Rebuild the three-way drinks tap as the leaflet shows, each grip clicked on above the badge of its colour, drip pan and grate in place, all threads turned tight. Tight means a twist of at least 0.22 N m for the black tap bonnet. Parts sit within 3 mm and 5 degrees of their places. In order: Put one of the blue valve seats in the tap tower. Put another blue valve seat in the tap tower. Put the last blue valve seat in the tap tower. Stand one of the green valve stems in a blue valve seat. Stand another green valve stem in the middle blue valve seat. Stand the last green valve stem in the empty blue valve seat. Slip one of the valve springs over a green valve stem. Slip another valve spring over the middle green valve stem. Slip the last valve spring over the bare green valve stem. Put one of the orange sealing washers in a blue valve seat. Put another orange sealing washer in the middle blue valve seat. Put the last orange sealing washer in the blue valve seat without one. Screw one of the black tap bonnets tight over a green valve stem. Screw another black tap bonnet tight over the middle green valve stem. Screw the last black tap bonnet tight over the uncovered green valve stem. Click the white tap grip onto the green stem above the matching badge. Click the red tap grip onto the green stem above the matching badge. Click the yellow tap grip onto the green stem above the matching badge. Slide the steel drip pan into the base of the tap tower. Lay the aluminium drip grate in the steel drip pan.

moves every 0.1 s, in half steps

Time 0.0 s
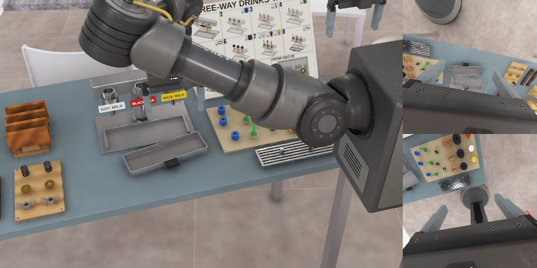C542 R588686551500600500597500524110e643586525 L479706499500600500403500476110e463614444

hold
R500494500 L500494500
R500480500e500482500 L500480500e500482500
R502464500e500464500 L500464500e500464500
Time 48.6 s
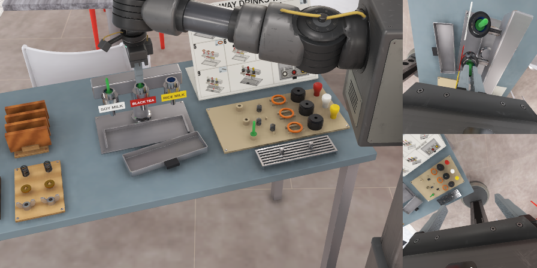C542 R618672575500600500600500500110e665571537 L449731566500600501474499597006e462640510

hold
hold
L500500500500500500515
hold
hold
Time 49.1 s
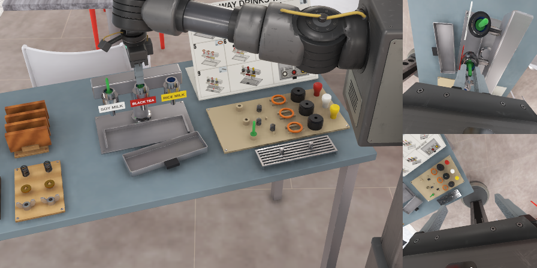C542 R618672575500600500600500500110e665571537 L449731566500600501474499597021e462641510

hold
L500486500
L500466500
L516454502
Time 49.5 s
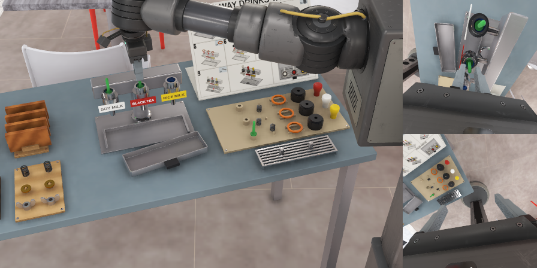C542 R618672575500600500600500500110e665571537 L449726566500600501474499597021e462640509

L541456508
L569470514
L589486517
L598500518e510490526
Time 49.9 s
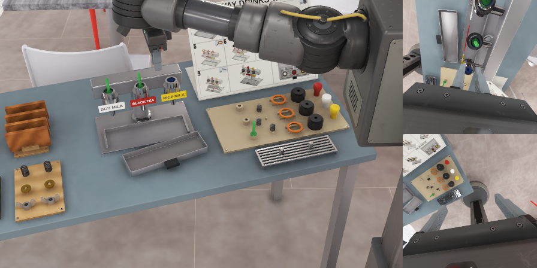C542 R618672575500600500600500500110e665571537 L465721569499600501474499597021e462638510

L602504519e514486532
L603508515
L600520504
L594534495
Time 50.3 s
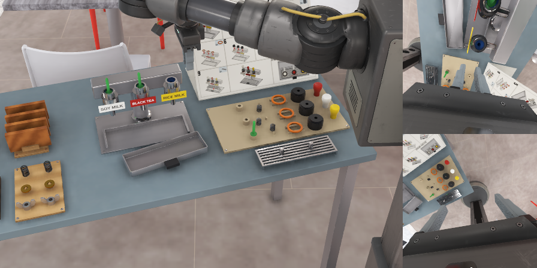C542 R618672575500600500600500500110e665571537 L487724571499600501474499597021e465636517

L589546484
L584554476500500498503
L581558473
L581558473e521520539
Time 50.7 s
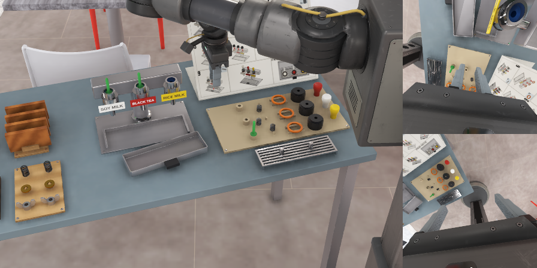C542 R618672575500600500600500500110e665571537 L505736566500600501474499597024e468640524

L581558473
L581558473
L581558473
L574558474
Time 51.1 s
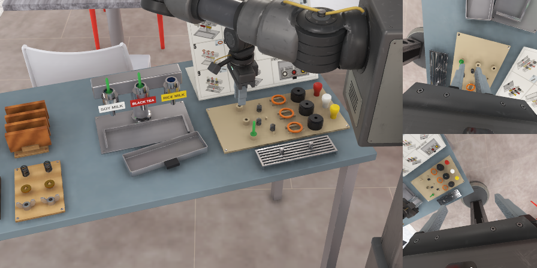C542 R618672575500600500600500500110e665571536 L522749560500600501474499597024e475647535

L566560477
L549556483
L525548491e523528521
L508532497
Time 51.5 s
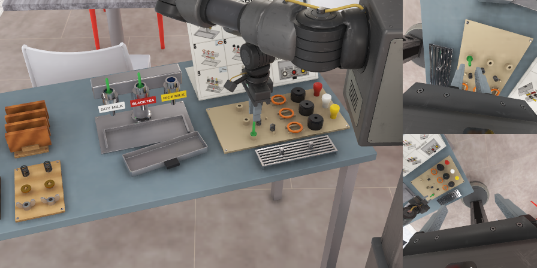C542 R618672575500600500600500500110e665571537 L531761558500600501474499597024e482656543

hold
L500502500
hold
hold
L500520500
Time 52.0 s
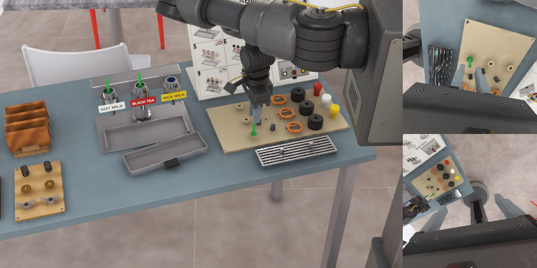C542 R618672575500600500600500500110e665571537 L531761558500600501474499597024e483656543

L500538500
L500542500
L500538502
L500522500
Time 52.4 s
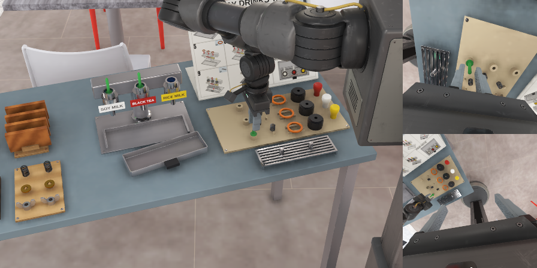C542 R618672575500600500600500500110e665571537 L531770558500600500474500597024e484662543

hold
hold
L500500498500500500475
L500500500
hold
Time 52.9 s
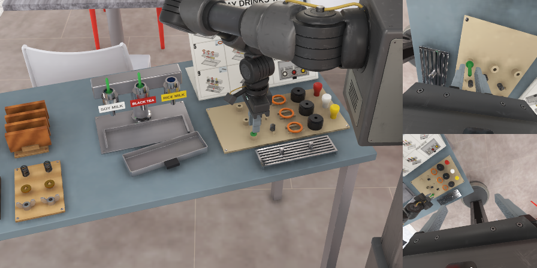C542 R618672575500600500600500500110e665571537 L531771558500600501474499597016e485663543

hold
hold
hold
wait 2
L500476500
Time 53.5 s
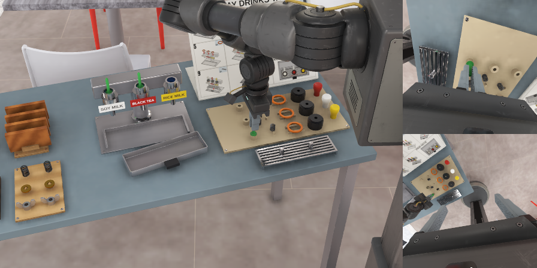C542 R618672575500600500600500500110e665571537 L531771558500600500474500597006e485663543

L496452499
L481436505
L464430511
L445430516e463444464
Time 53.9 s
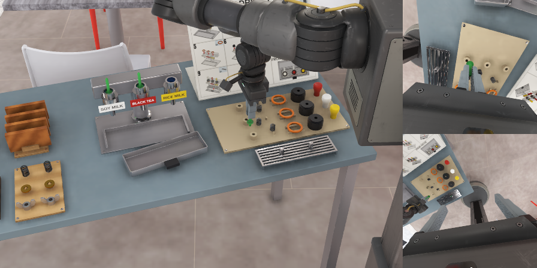C542 R618672575500600500600500500110e665571537 L527758559500600501474499597006e479654539

L430434520
L424434522
L422434523
L424436524
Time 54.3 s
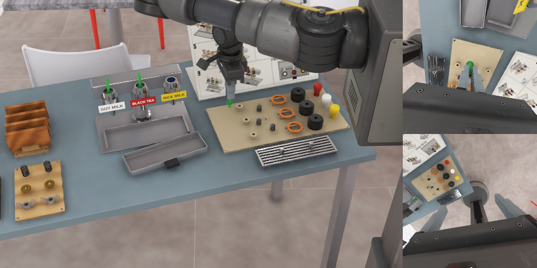C542 R618672575500600500600500500110e665571537 L511744564500600501474499597006e471644528

L426434524
L426436522
L424436524
L422440523e488472472
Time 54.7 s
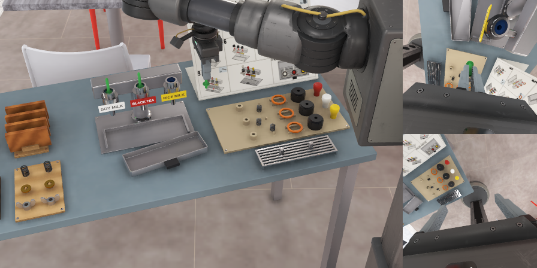C542 R618672575500600500600500500110e665571537 L494729569501600501474499597006e466639519

L419448519
L413462512
L414482506
L437506503
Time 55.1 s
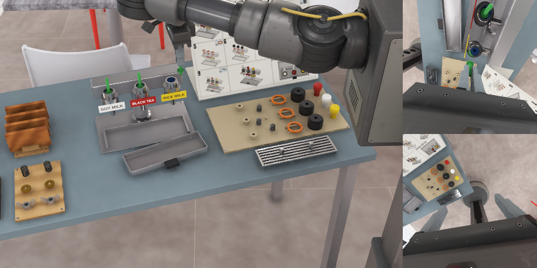C542 R618672575500600500600500500110e665571537 L476721571501600501474500597006e464636514

L464520501
L486516500
hold
L502500500
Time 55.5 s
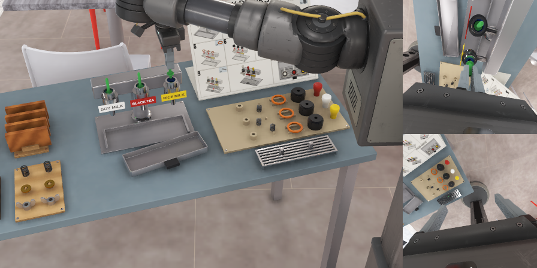C542 R618672575500600500600500500110e665571537 L471724572500600500474500597006e464637514

hold
hold
L500506500
L500514500
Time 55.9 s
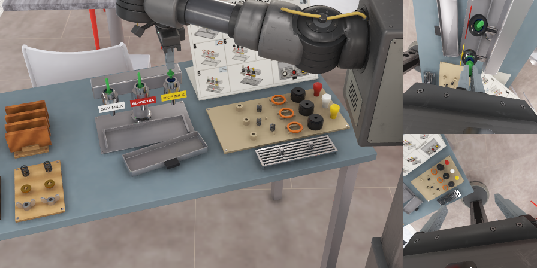C542 R618672575500600500600500500110e665571537 L471725572500600501474499597006e464637514

L500520498
L502522498
L502522500
L500520500
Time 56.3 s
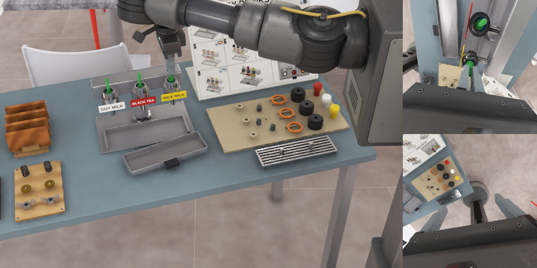C542 R618672575500600500600500500110e665571537 L471729571500600500474500597006e464639515

L500514500
hold
hold
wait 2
L500498500500500500515
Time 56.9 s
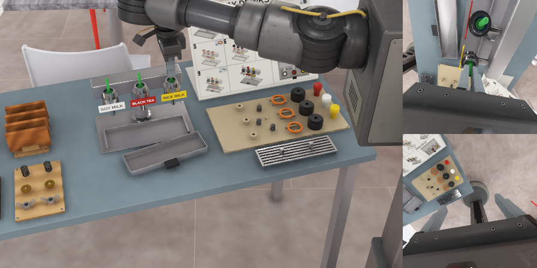C542 R618672575500600500600500500110e665571537 L471731571500600501474499597006e464640515

hold
L500500500
hold
L500496500
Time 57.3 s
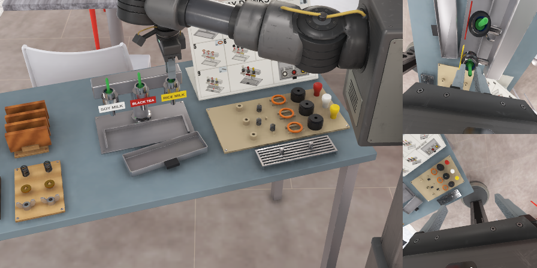C542 R618672575500600500600500500110e665571537 L471731572500600501474499597021e464640515

L500478500
L506460501
L528454502
L552464501e508478513
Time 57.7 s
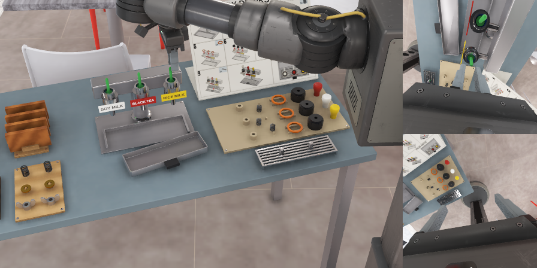C542 R618672575500600500600500500110e665571537 L475723572500600501474499597021e464638514

L574490504
L586520506500500500503
L586544504
L583556502498500498505
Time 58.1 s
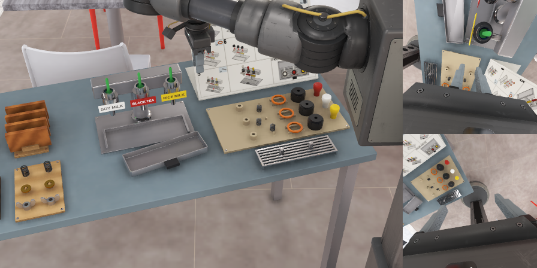C542 R618672575500600500600500500110e665571537 L493729573500600501474499597026e467637521

L577562499
L577564499
L577562499e533524551
L577562501502500500504
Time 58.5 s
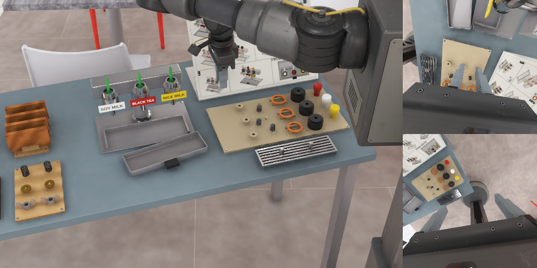C542 R618672575500600500600500500110e665571537 L509742573500600500474500597030e473643532

L579562501
L577562501
L575562500
L575564499500500500503
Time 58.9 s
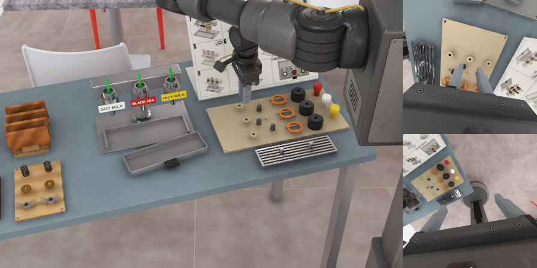C542 R618672575500600500600500500110e665571537 L526757573500600500474499597033e483651543

L567564499e552546544
L552562501e548542535
L532554501e533536521
L514542500
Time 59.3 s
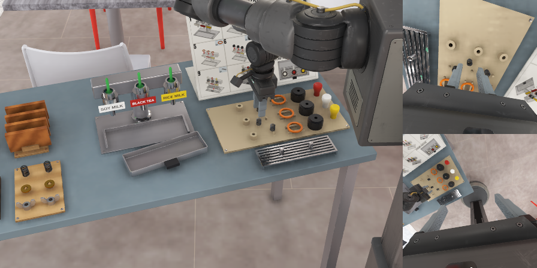C542 R618672575500600500600500500110e665571537 L536769573499600500474500597033e493661551

L502522498
hold
hold
hold
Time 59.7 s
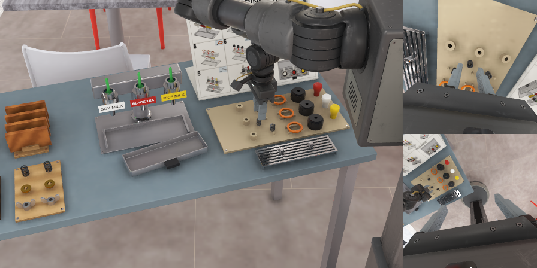C542 R618672575500600500600500500110e665571537 L536771573500600501474499597033e494663551

hold
hold
L500516500
L500532502
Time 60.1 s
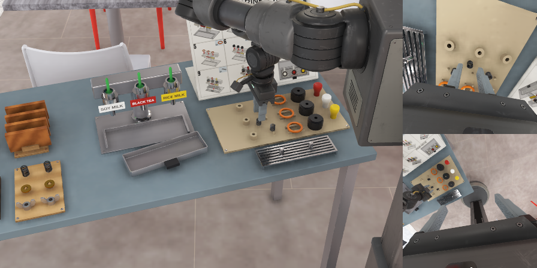C542 R618672575500600500600500500110e665571537 L536773573500600500474499597033e494663551

L502536502
L502530500
L500518500
hold
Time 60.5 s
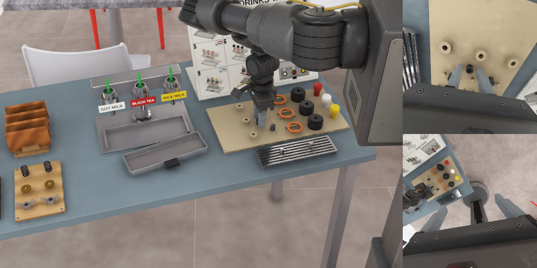C542 R618672575500600500600500500110e665571537 L536779573500600500474500597033e496668551

hold
L500500500500500500477
L500500500
hold
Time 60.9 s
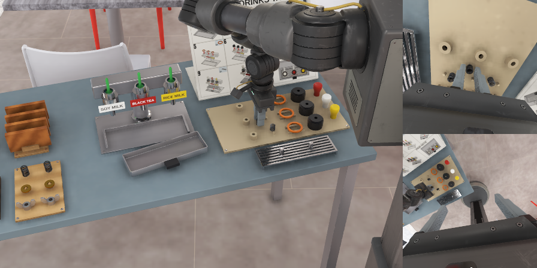C542 R618672575500600500600500500110e665571537 L536779573500600500474500597015e496668551

hold
hold
hold
L500498500500500500495
L500500500500500500504
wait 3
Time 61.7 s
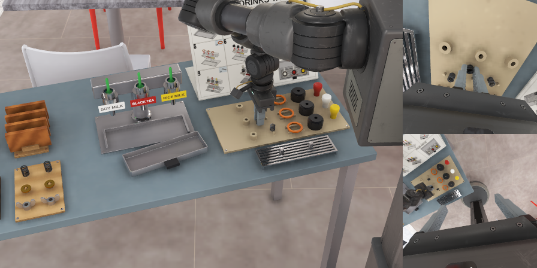C542 R618672575500600500600500500110e665571537 L536779573500600500474500597015e496668551

L500474500
L492448499
L470430500
L448426499e451438473
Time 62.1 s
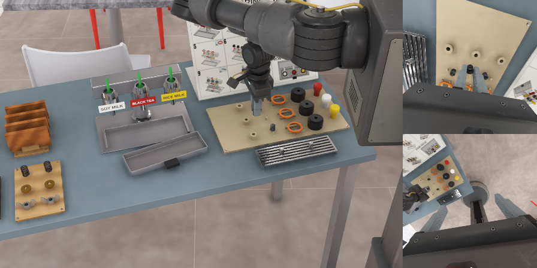C542 R618672575500600500600500500110e665571537 L531767574500600501474499597015e491662549

L434424499
L425422500
L423424499
L425424500
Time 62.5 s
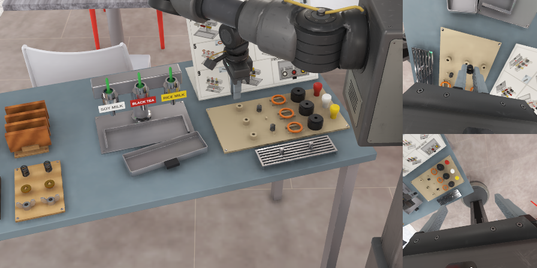C542 R618672575500600500600500500110e665571537 L515751573500600501474499597015e479649540

L425424500
L423422499
L423424499
L423424499e471462449
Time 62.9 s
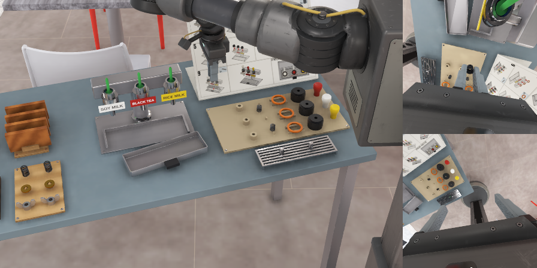C542 R618672575500600500600500500110e665571537 L499734573500600501474499597015e470641527

L423424499e475464452
L422430497e480474457
L412446492e482482457
L405462487e482492457
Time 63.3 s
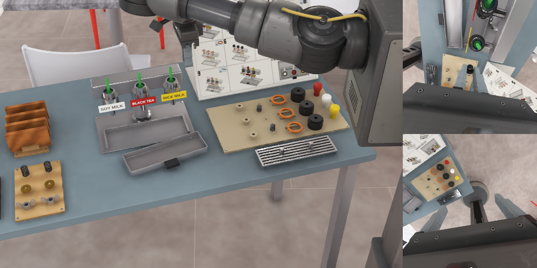C542 R618672575500600500600500500110e665571537 L481720572500600501474500597015e465635517

L398478481
L394494477
L392502477
L396502477
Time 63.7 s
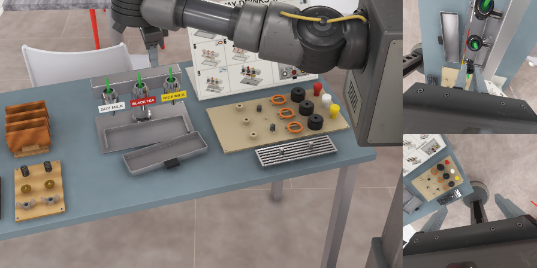C542 R618672575500600500600500500110e665571537 L458718567501600500474500597015e462636509

L396500477
L396500477
L398500477
L404502478
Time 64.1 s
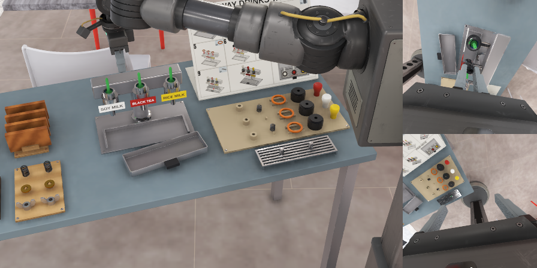C542 R618672575500600500600500500110e665571537 L436718562501600501474500597015e462637508

L430512484
L459518492
L480512499
hold
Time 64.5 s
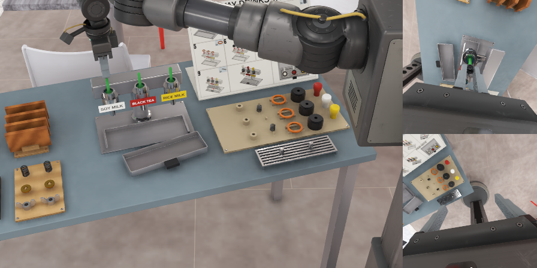C542 R618672575500600500600500500110e665571537 L428721560500600500474500597015e463639512

L500500500
hold
hold
hold
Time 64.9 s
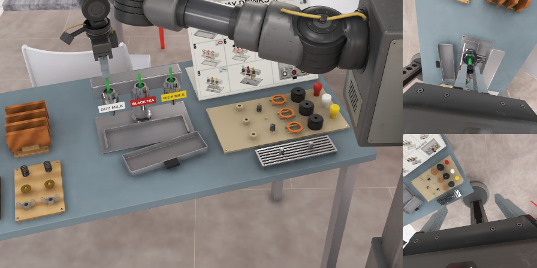C542 R618672575500600500600500500110e665571537 L428721560500600501474499597015e463639512

L500506500
L500514500
L500524500e501504504
L502532500e503506505
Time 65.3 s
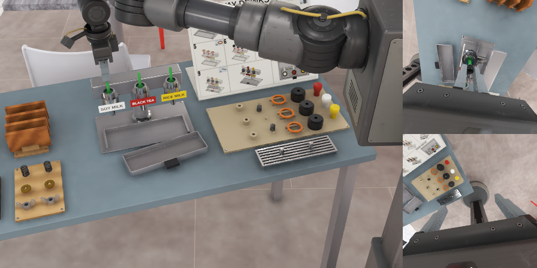C542 R618672575500600500600500500110e665571537 L427725560500600500474500597015e463639513

L502536500
L500536500
L500532500
L500528500
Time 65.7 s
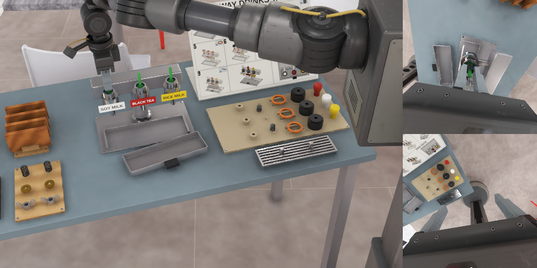C542 R618672575500600500600500500110e665571537 L428733560500600500474500597015e464642514

L500516500
hold
hold
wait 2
L502500500500500500514
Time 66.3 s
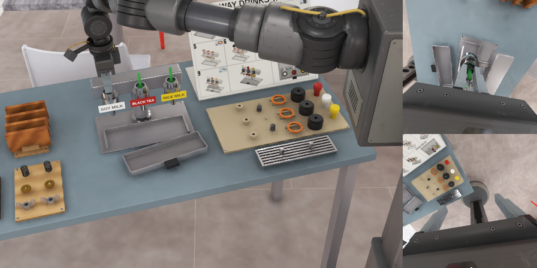C542 R618672575500600500600500500110e665571537 L427734560500600500474499597015e464643514

hold
hold
hold
L500496498
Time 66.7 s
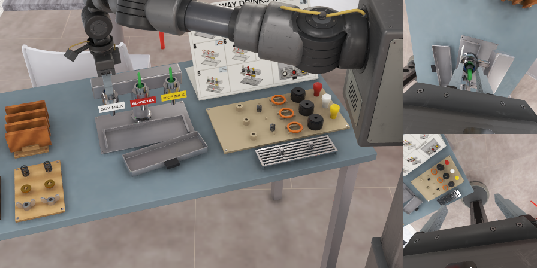C542 R618672575500600500600500500110e665571537 L428734560500600500474500597029e464643514

L500476498
L502454500
L514440504
L533442507
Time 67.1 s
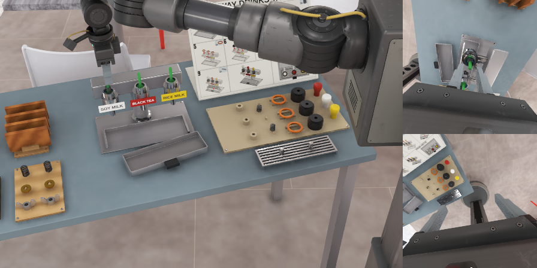C542 R618672575500600500600500500110e665571537 L430724561500600501474499597029e463640512

L563462513
L590488519
L602500523
L602502523
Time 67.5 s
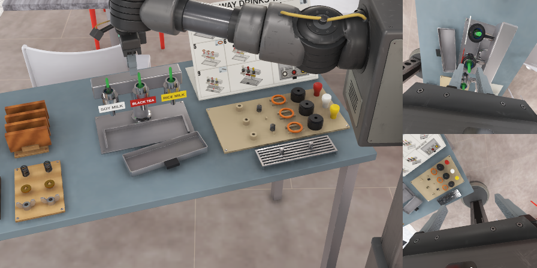C542 R618672575500600500600500500110e665571537 L448721565499600501474499597029e461638507

L604502523
L606502521
L608502521
L604504523e513488534
